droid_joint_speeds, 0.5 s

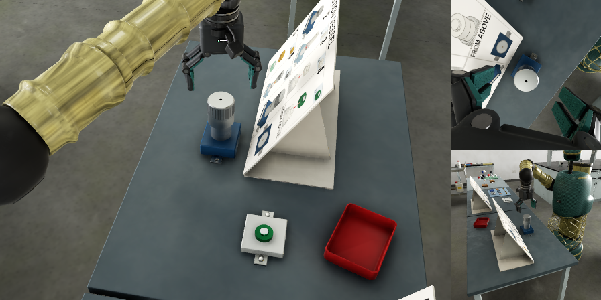R joints 122 -4 63 53 132 90 148, 853 186 178, -1 0 -100, -99 16 1, 112. Torso joints 402. Base. Camera 692 -586 794, 15 68 -72, 98 -22 0

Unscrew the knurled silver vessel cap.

[-0.03, 0.02, -0.02, 0.07, -0.02, -0.07, 0.03, 0.30, 0.000, 0.000, 0.000, 0.000]
